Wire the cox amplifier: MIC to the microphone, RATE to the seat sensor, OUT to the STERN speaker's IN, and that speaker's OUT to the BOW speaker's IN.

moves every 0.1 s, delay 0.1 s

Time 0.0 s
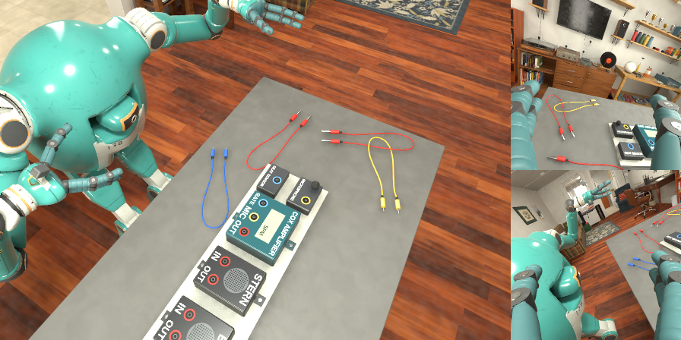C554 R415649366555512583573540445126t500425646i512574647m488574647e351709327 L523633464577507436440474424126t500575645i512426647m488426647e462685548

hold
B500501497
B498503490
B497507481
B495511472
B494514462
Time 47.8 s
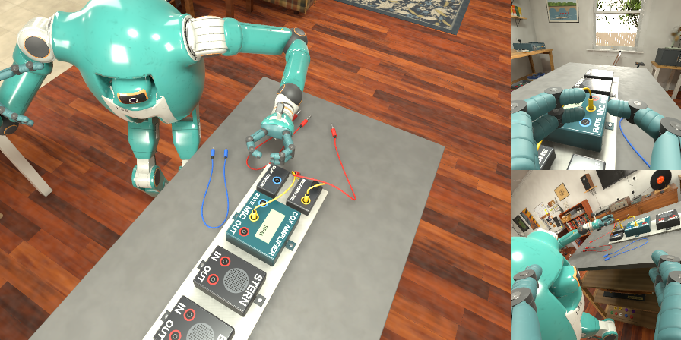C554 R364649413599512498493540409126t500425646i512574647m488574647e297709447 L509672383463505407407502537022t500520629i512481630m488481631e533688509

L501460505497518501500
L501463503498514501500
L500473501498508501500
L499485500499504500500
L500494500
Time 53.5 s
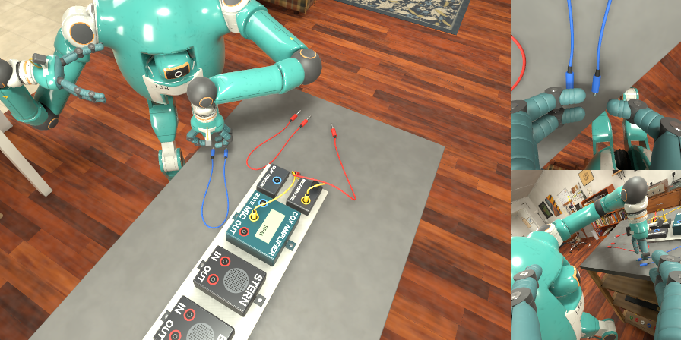C554 R401649434597512519513540409126t500425646i512574647m488574647e328708453 L472701417499599514400500493022t500520629i512481630m488481631e537651444

L500505499500502500500
L499511498500503500500
L498515498500503501500
L499517498500504501500
L500517499
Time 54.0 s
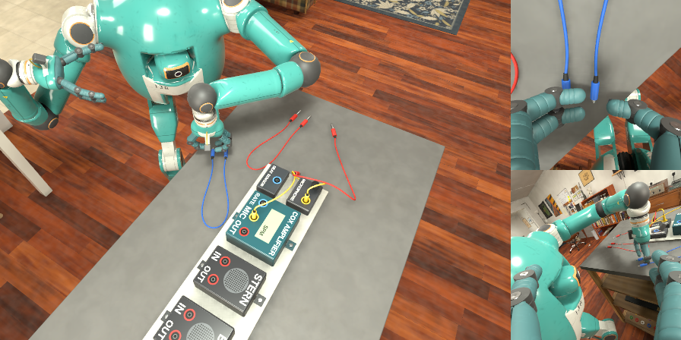C554 R401649434597512519513540409126t500425646i512574647m488574647e328709453 L471707416499599514400499498022t500520629i512481630m488481631e537654443

L500515499499502500500
L499512500
L499509500
L498507500
L497506500
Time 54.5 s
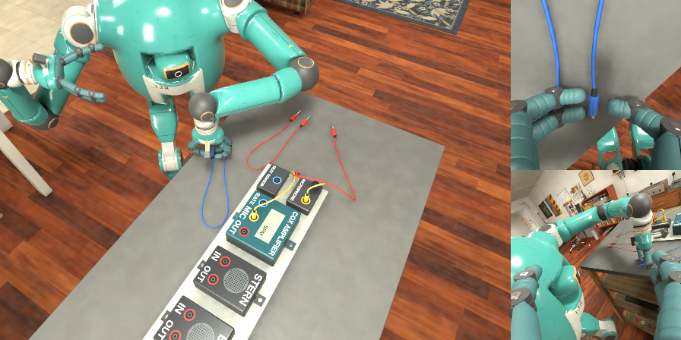C554 R401649434597512519513540409126t500425646i512574647m488574647e328708453 L471714416499599514400499500022t500520629i512481630m488481631e536657444

L495504500
L495502500
L497501500
L499502500
hold
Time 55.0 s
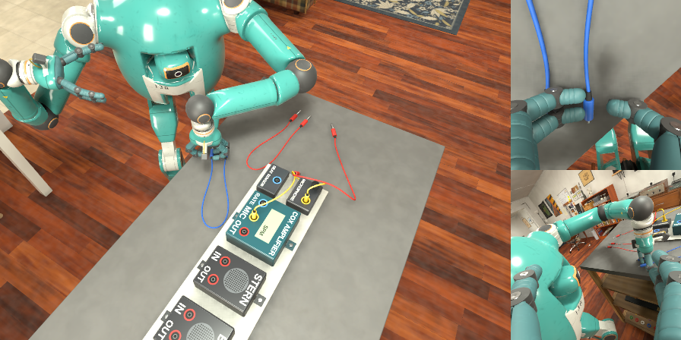C554 R401649434597512519513540409126t500425646i512574647m488574647e328708453 L469715416499599513400500499022t500520629i512481630m488481631e535658443

hold
hold
L500501500
L500503500m500501500
L500505500
L500500500
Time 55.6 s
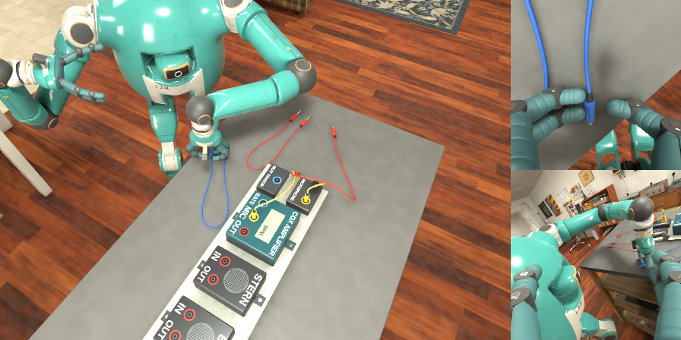C554 R401649434597512519513540409126t500425646i512574647m488574647e328708453 L469716416499599513400500499021t500520629i512482629m488481631e535659443

hold
Li500500502
Li500500501
hold
hold
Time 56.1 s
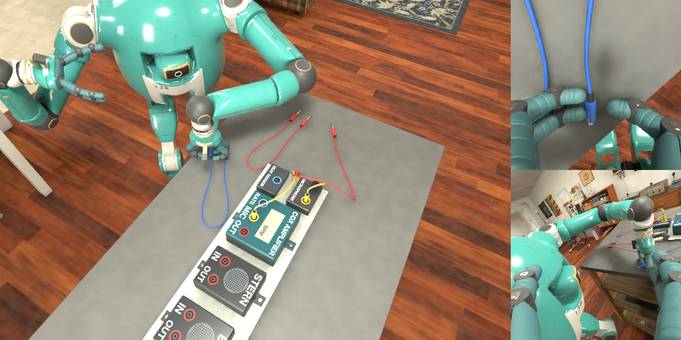C554 R401649434597512519513540409126t500425646i512574647m488574647e328709453 L469715416499599513400499499021t500520629i512482630m488482630e535658443

L499500501m500499500
L499500502
Li500499501
hold
hold
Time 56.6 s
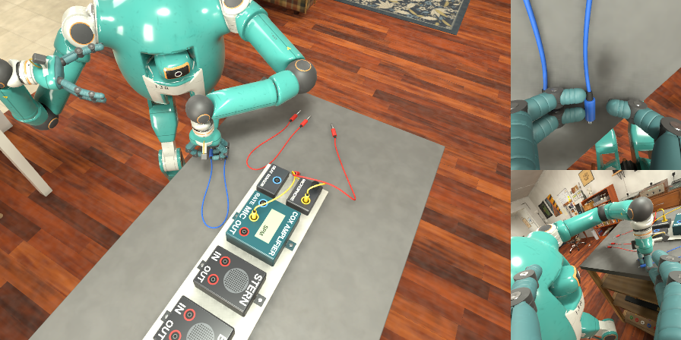C554 R401649434597512519513540409126t500425646i512574647m488574647e328708453 L469715417499599513400499499021t500520629i512482631m488481631e535658443

hold
Lt500495500i500505500m500505500
hold
Li500505500m500505500
Lt500497500i500505500m500505500
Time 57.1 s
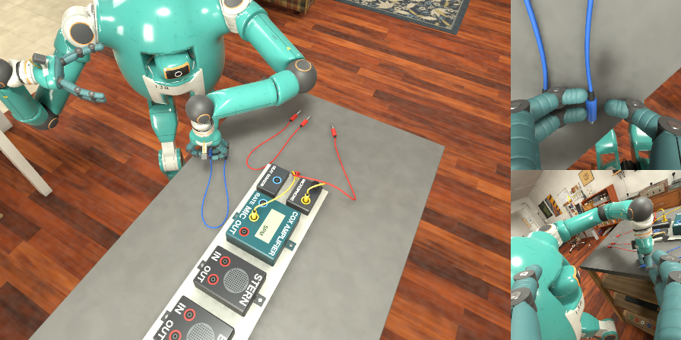C554 R401649434597512519513540409126t500425646i512574647m488574647e328708453 L469715417499599513400499499014t500516629i512485631m488485631e535658443

Lt500497500i500505500m500505500
Lt500497500i500505500m500505500
Lt500497500i500505500m500505500
Lt500500499i500500499m500501499
L500501500t500498498i500501499m500501499
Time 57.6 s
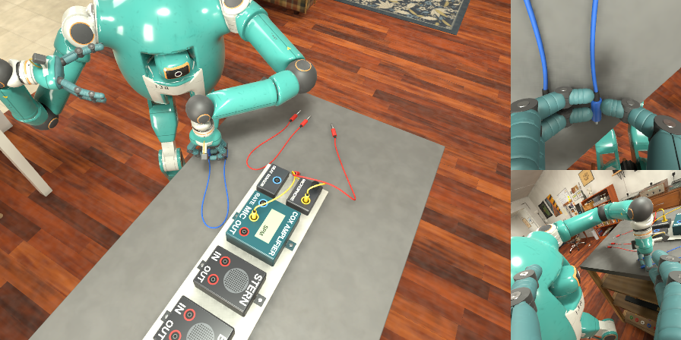C554 R401649434597512519513540409126t500425646i512574647m488574647e328708453 L469715417499599513400499499006t500513630i512491631m488490631e535658443

Lt500496497i500502498m500502498
L500501500
Lt500496498i500504498m500504498
L500501500
hold
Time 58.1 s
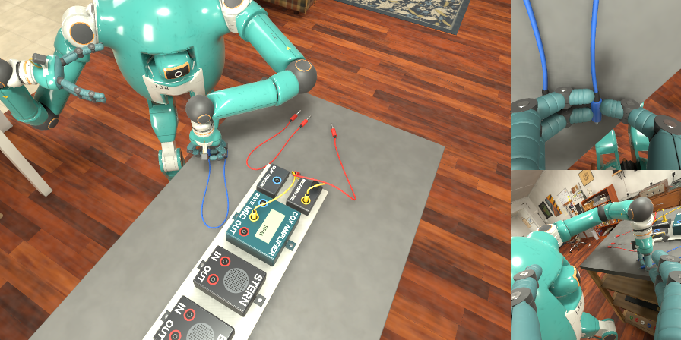C554 R401649434597512519513540409126t500425646i512574647m488574647e328708453 L469715417499599513400499499005t500513629i512490630m488490630e535659443

L500502501
hold
L500501500
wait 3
L500491500t500491495i500508497m500508496
L501481499t500483489i500514492m500514492
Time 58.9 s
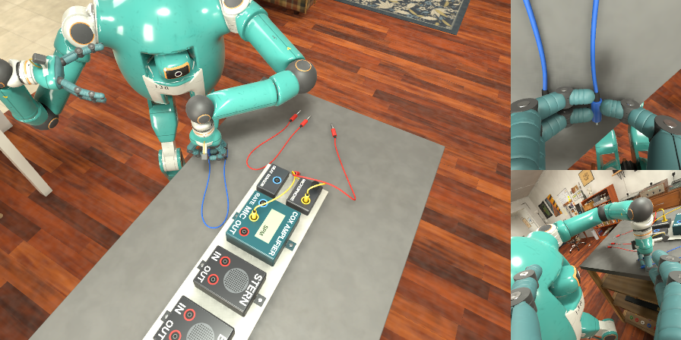C554 R401649434597512519513540409126t500425646i512574647m488574647e328709453 L469715417499599514400499499005t500513629i512491630m488490630e535658443

L505469495497498503500t500478483i500519488m500519487
L511460491493497507500t500477482m500520487
L519454485485495513500i500518488m500521487
L525455479478494518500i500519487
L529461475473494518500t500477481m500521486
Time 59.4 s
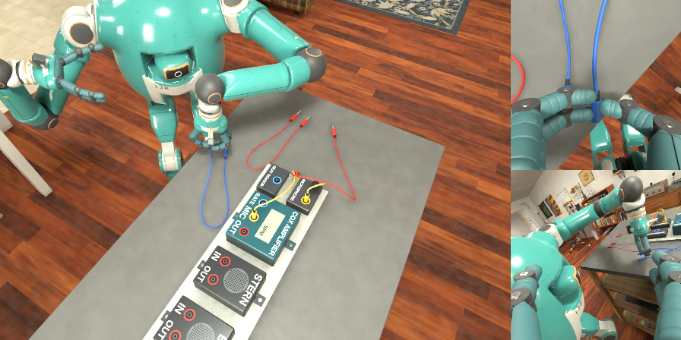C554 R401649434597512519513540409126t500425646i512574647m488574647e328708453 L475695411485599496401484495003t500511629i512492630m488490631e549649454

L530468472470495516500
L530475471468498513500
L531480470466500510500
L530485469465501507500e521501547
L529489469465503504500
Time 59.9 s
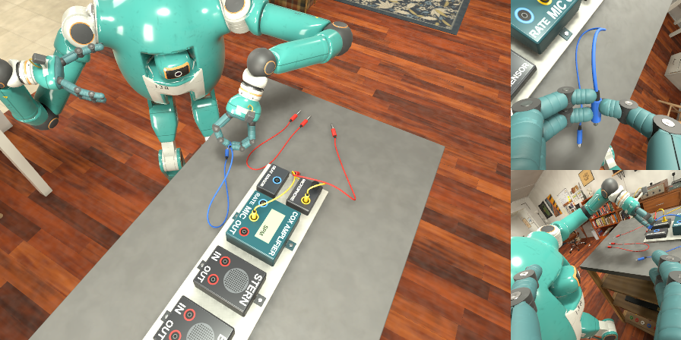C554 R401649434597512519513540409126t500425646i512574647m488574647e328708453 L491680394463573443409460508003t500511629i512492630m488490631e566649481

L527493468466506501500
L526497468467508498500
L524500469469509495500
L520504471472509494500
L514505476478508495500
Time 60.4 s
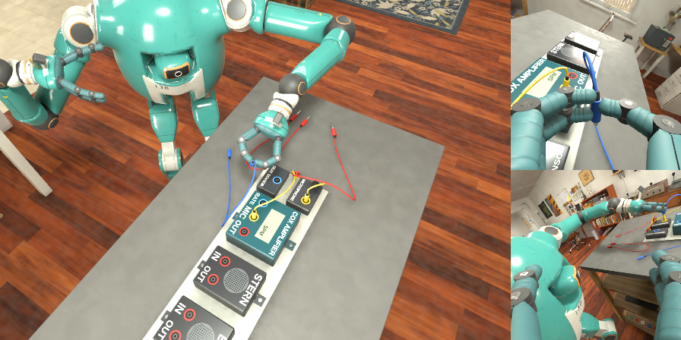C554 R401649434597512519513540409126t500425646i512574647m488574647e328708453 L504677376453530417412478542003t500511629i512492630m488490631e569655489

L510505481483507495500e496478484
L509507482485507495500e494481480
L507512483487507495500e492495477
L502516486491506496500e493506481
L499513490495503498500
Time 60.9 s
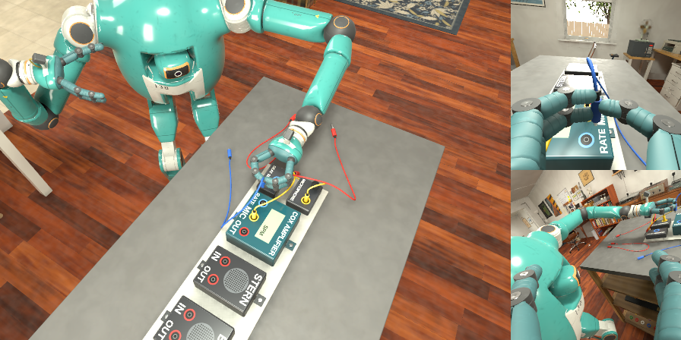C554 R401649434597512519513540409126t500425646i512574647m488574647e328709452 L509681366444510418418501557003t500511629i512492630m488490631e565650479

L498509495
hold
L500500500500500500500
hold
hold
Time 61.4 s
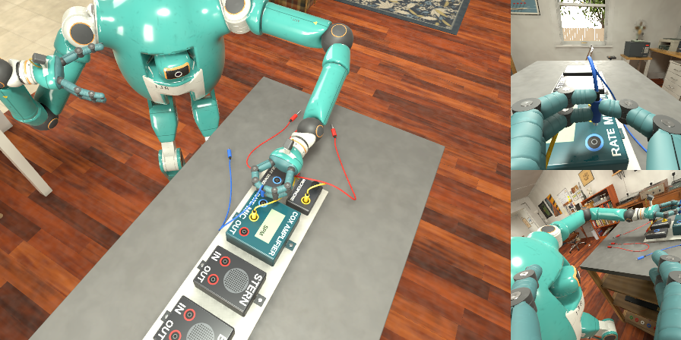C554 R401649434597512519513540409126t500425646i512574647m488574647e328709452 L509684364442509419419504558003t500511629i512492630m488490631e565652477

L501504500
L501508501499500501500
L501512501
L502513501499500501500
L502511501
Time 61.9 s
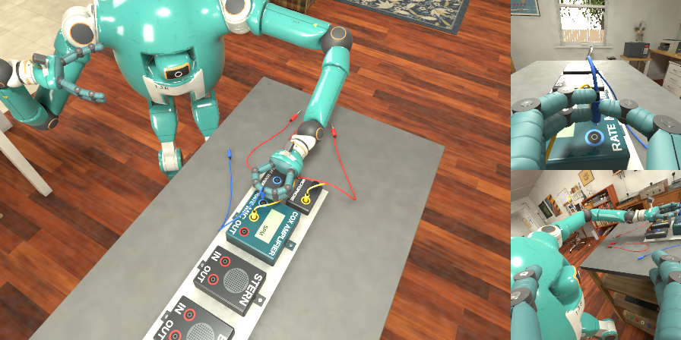C554 R401649434597512519513540409126t500425646i512574647m488574647e328709452 L509688364442507419419504558003t500511629i512492630m488490631e564655477

L501508500
L500505500
hold
hold
hold
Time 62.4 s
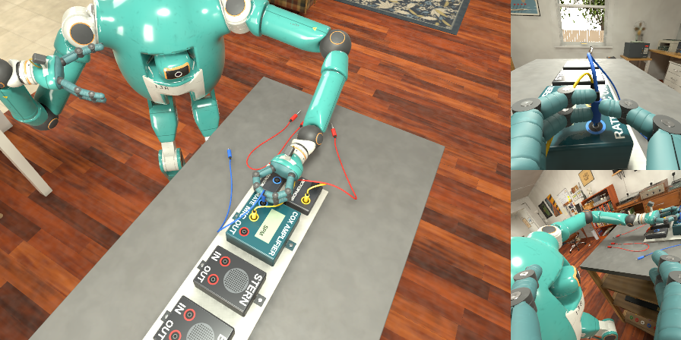C554 R401649434597512519513540409126t500425646i512574647m488574647e328709452 L510691365442507419419503558003t500511629i512492630m488490631e564657477

hold
L500500500499501501500
L500501499
L500503499499500501500
L499504500
L500505500
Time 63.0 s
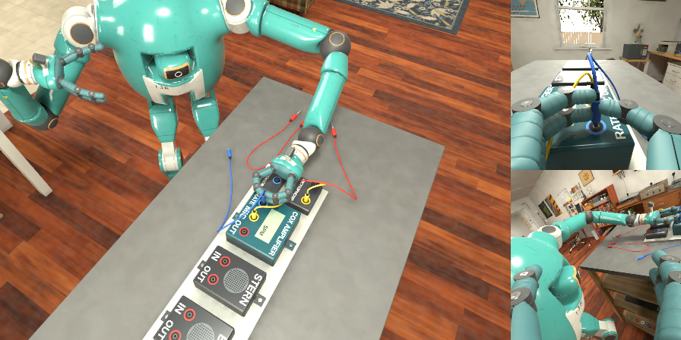C554 R401649434597512519513540409126t500425646i512574647m488574647e328709452 L509692364441505419419503559003t500511629i512492630m488490631e564658476

L500505500
L500507500
L500508500
L501509500
L501511500
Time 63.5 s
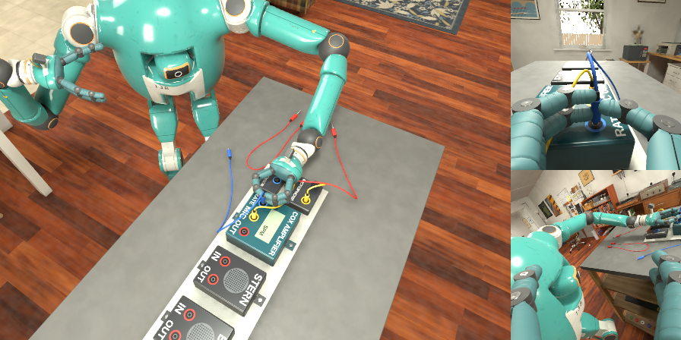C554 R401649434597512519513540409126t500425646i512574647m488574647e328709452 L509693364441504419419503559003t500511629i512492630m488490631e563659476

L501512500
L501514500
L501516500
L501517500
L501515501
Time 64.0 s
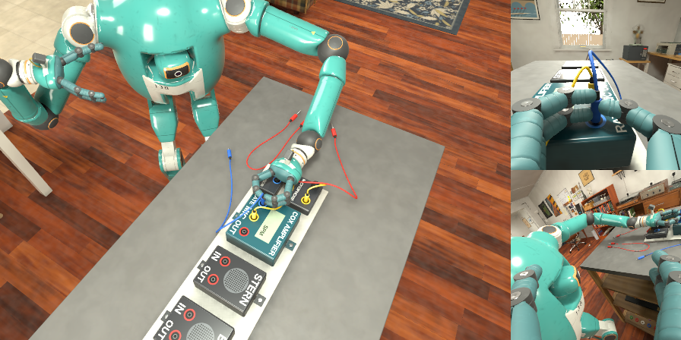C554 R401649434597512519513540409126t500425646i512574647m488574647e328709452 L509694364441503419419504559003t500511629i512492630m488490631e563660475

L501517500
L501520500
L501522500
L501524500
L501526500
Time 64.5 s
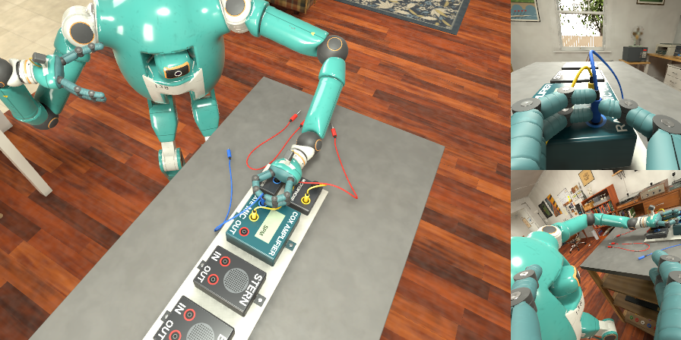C554 R400649435597512519513540409126t500425646i512574647m488574647e328709453 L509694364441502419419504559003t500511629i512492631m488490631e563661475

R501501497 L501502499502500500500
hold
hold
hold
hold
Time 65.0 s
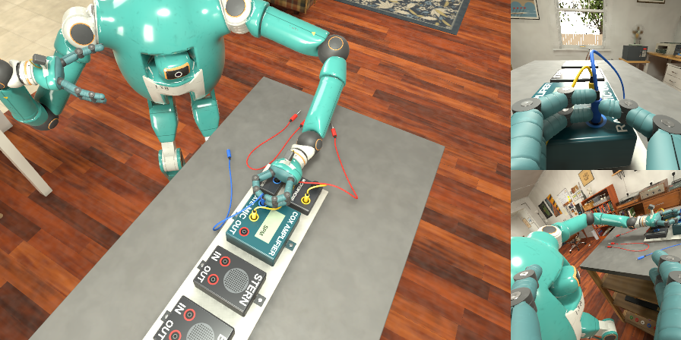C554 R401649434597512519513540409126t500425646i512574647m488574647e328709452 L509694364441503419419503559002t500511629i512492630m488490631e563660475

hold
hold
L501500500502500499500
L501498501
hold
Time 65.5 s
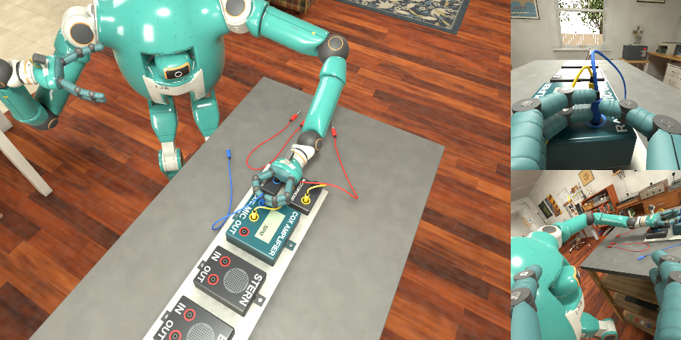C554 R401649434597512519513540409126t500425646i512574647m488574647e328709452 L509694364441505419419503559002t500511629i512492630m488490631e563659476

hold
hold
Li500520486m500522485
hold
hold
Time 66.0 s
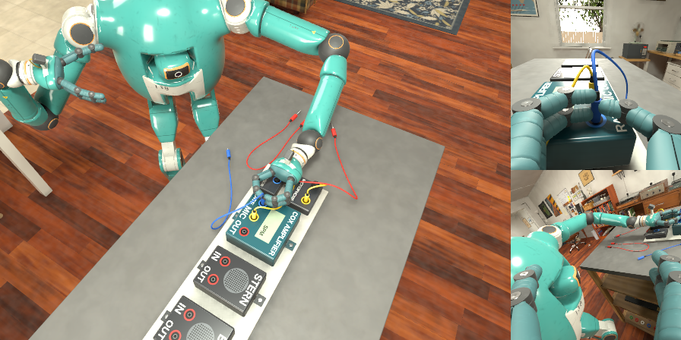C554 R401649434597512519513540409126t500425646i512574647m488574647e328709452 L509694364441505419419503559002t500511630i512492630m488490631e563659476

hold
hold
hold
L500500500m500522485
L500501500t500483487i500513491m500515490
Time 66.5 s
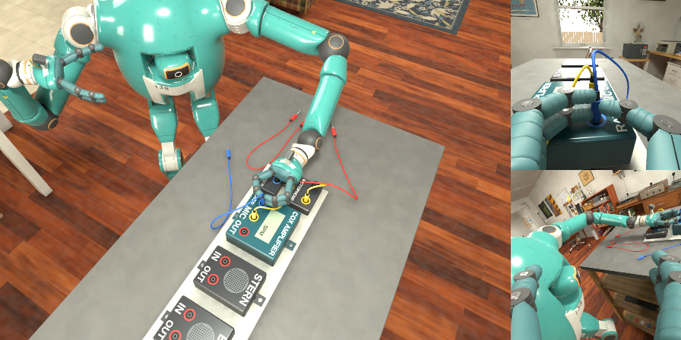C554 R401649434597512519513540409126t500425646i512574647m488574647e328709452 L509694364441505419419503559002t500511630i512493631m488491631e563659476

L501501502t500497495i500500497m500502496
L503499504t500507500i500490500m500492499
L506497509t500509500i500489500m500491499
L511495515t500509501i500489501m500490500
L518490524t500504501i500495501m500492501
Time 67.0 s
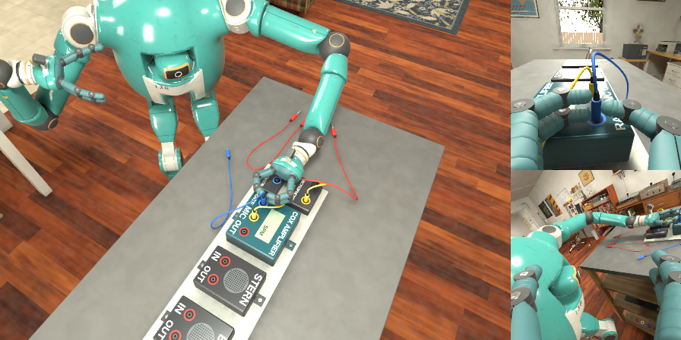C554 R401649434597512519513540409126t500425646i512574647m488574647e328709452 L511693367441505419419503559016t500518629i512484630m488484630e565657479

L524483533
L529474540499500501500
L529465541498500502500i500501500m500501500
L524454533497500502500m500503500
L516446523496500503500
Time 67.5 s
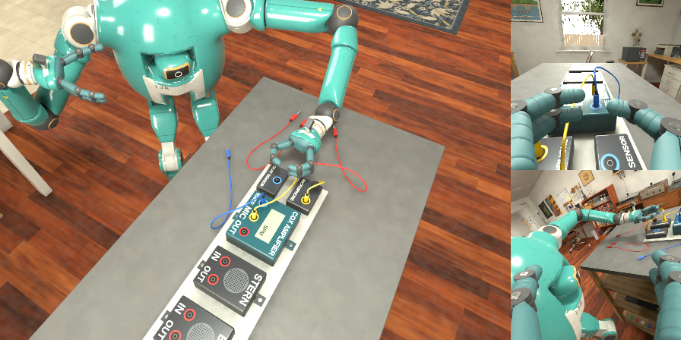C554 R401649434597512519513540409126t500425646i512574647m488574647e328709452 L524681384442503419419503558023t500520630i512481631m488478631e570644496

L508447512496501503500
L504455505497501502500
L501467501
L500479500499500501500
L500489499
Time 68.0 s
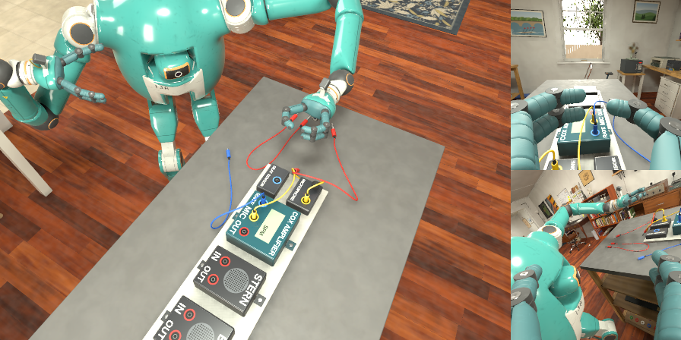C554 R401649434597512519513540409126t500425646i512574647m488574647e328709452 L528655391441497419419503559022t500520630i512482631m488481630e569631508

hold
hold
hold
B501499503
B503495513
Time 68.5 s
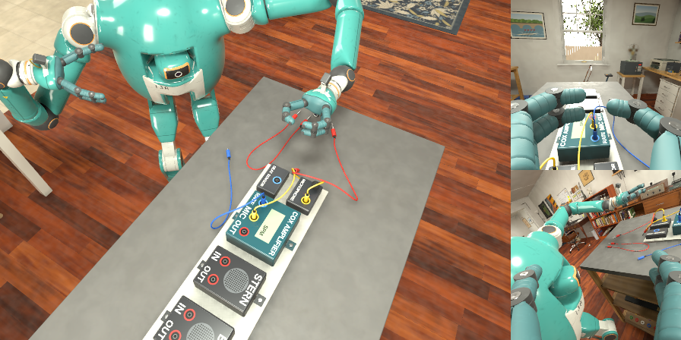C554 R401649434597512519513540409126t500425646i512574647m488574647e328709452 L529653391441496419419503558022t500520630i512482631m488481630e569631508

L500500500 B507489528
B511484542
B515480553
B517477561
B519474568
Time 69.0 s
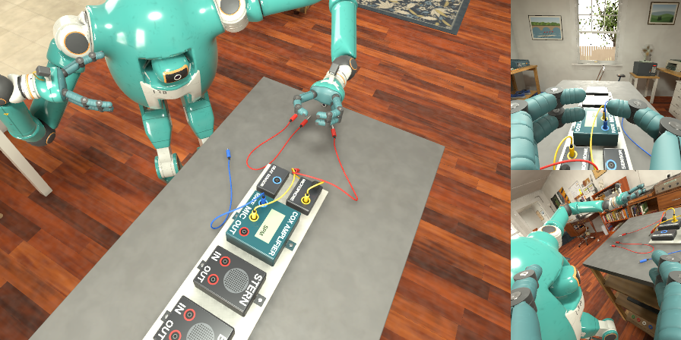C554 R408649422593512535528540413126t500425646i512574647m488574647e333709428 L541653401456496410410503544021t500520630i512482631m488481630e562631523

B520473572
B520473572
B520474569
B518476564
B515479556
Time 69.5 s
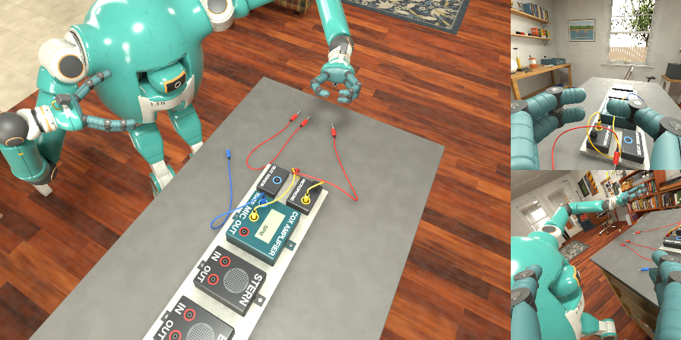C554 R422649405580512559550540423126t500425646i512574647m488574647e349709392 L556653420481496402402503519021t500520630i512482631m488481630e544631544

B512484544
B508489531
B504494517
hold
hold
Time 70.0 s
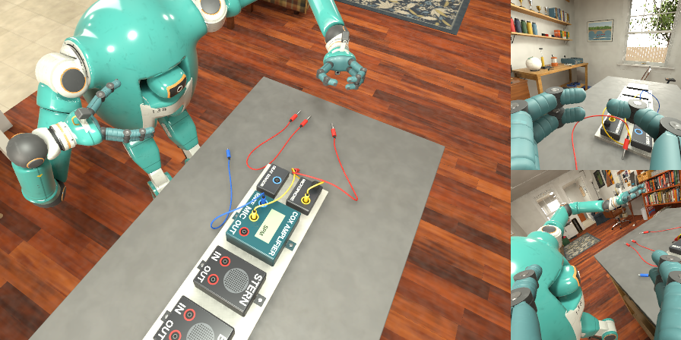C554 R429649400574512566558540429126t500425646i512574647m488574647e358709379 L561653429491496400400503509021t500520630i512482631m488481630e536631551

hold
hold
hold
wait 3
Le500504502
hold
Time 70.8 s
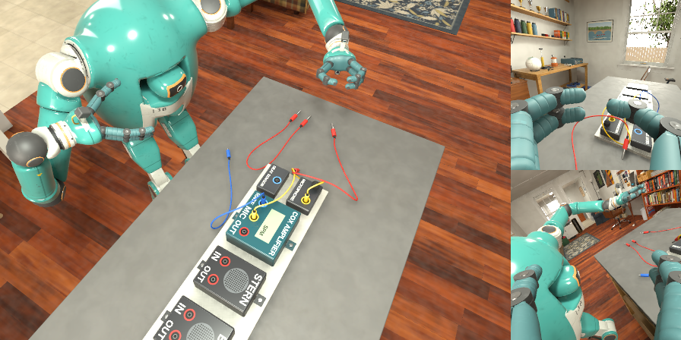C554 R429649401574512566557540428126t500425646i512574647m488574647e358709380 L561653429491496400400503509021t500520630i512482631m488481630e536632551

L501501501e500507503
Le500507503
hold
Le500505502
hold
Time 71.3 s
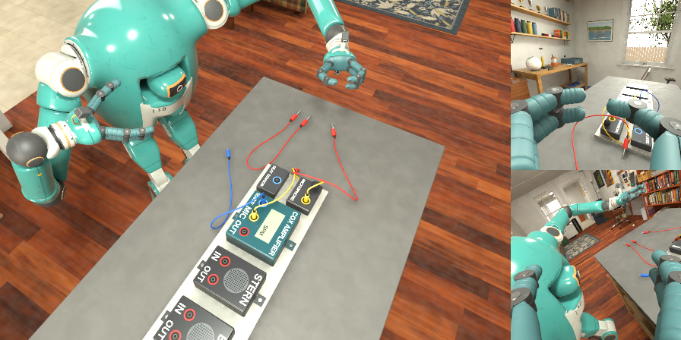C554 R429649401574512566557540428126t500425646i512574647m488574647e358709380 L561653429491496401400503509021t500520630i512482631m488481630e536635552

Le500508503
Le500509503
L499501501500499501500e499507504
L494501500502497504500e497498504
L487504498505495508500
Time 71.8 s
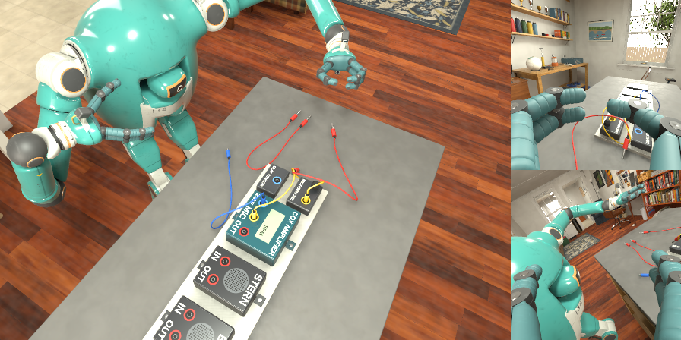C554 R429649401574512566557540428126t500425646i512574647m488574647e358709380 L561653429492496400400501508021t500520630i512482631m488481630e536637554

L476508496510494513500
L469511495513494515500
L470512495513495513500
L474511496513497511500
L476510496512497510500
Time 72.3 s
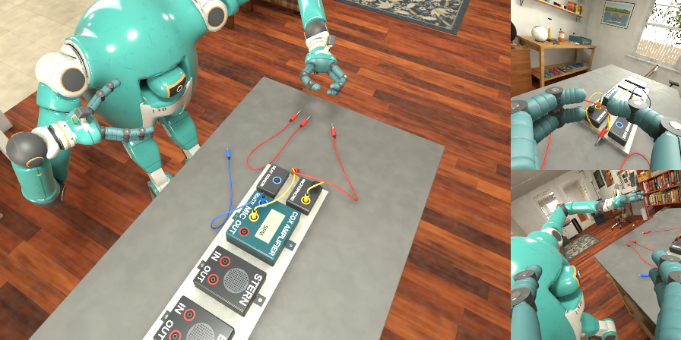C554 R429649401574512566557540428126t500425646i512574647m488574647e358709380 L547659427501516401402479496021t500520630i512482631m488481630e532627554

L475510496512499509500
L475510497512499508500
L477509496512499507500
L474511495515500507500
L467515493520502509500
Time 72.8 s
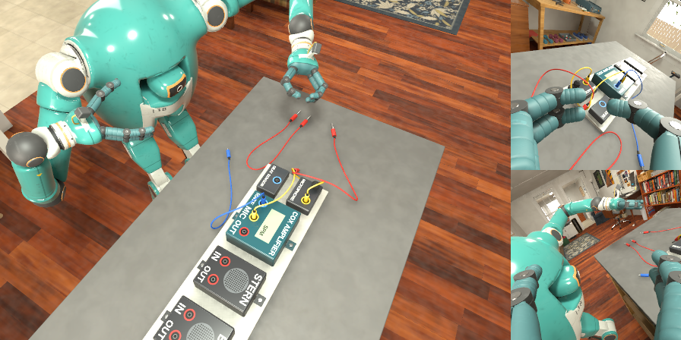C554 R429649401574512566557540428126t500425646i512574647m488574647e358709380 L534665425500538408407466486021t500520630i512482631m488481630e537638552

L462518492524504508500
L459520492527506507500
L458521491529507504500
L457522491530508501500
L457523491531510499500
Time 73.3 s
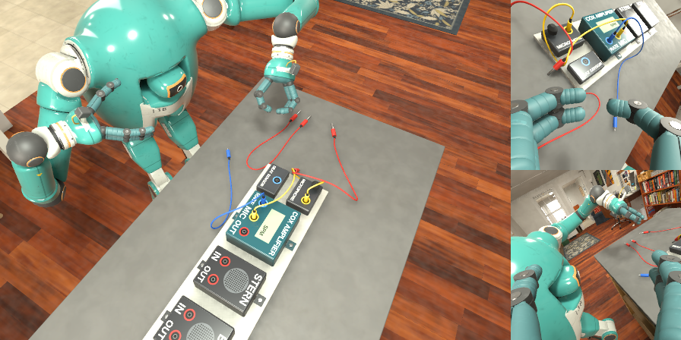C554 R429649401574513566557540428126t500425646i512574647m488574647e358709379 L513676421486576436410464477021t500520630i512482631m488481630e548653521

L458524491532511496500
L459526491531512493500
L461528491530513491500
L466528492528513490500
L474526494523511490500e473490443
